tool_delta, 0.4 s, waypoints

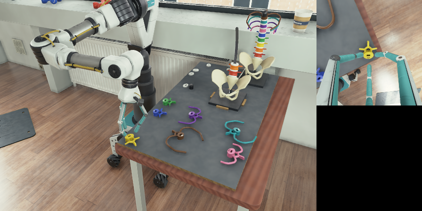R -147 647 798, -12 99 -7, -99 -12 -7, 43, tips 0 -28 199, 24 14 200, -24 14 200. Base. Camera 1451, -2 55 83, 100 4 0

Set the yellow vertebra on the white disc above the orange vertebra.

R501496532500500500501t500501500i500500500m500500500 B500500500
